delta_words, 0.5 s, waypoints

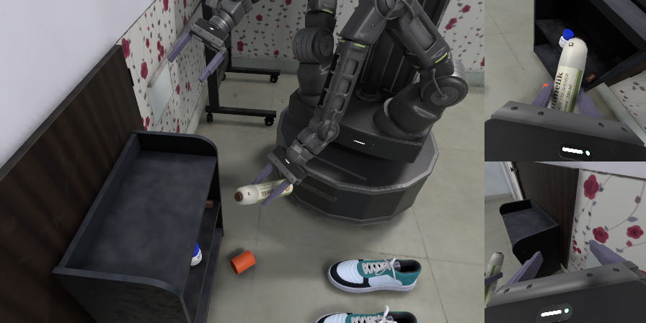R -162 466 855, -59 50 -63, -80 -23 56, 110. L 52 729 592, -65 68 -33, -58 -18 79, 52. Camera 1027, 0 71 71, 100 0 0

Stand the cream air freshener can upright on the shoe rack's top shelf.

R right 0 tipaway 0 L left 47 up 175 near 33 tipnear 15 cw 10 tipleft 24 close 10
